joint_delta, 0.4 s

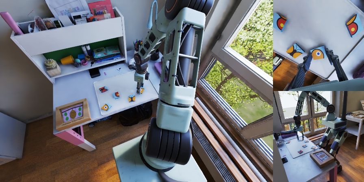R joints 34 45 23 115 -37 27 -32, 451 -109 29, 0 1 -100, 75 -66 0, 56. Torso joints 284. Base. Head -22 55. Camera -13 108 728, 53 -21 -82, -37 -93 0

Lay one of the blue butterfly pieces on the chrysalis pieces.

R513478517507513518489496
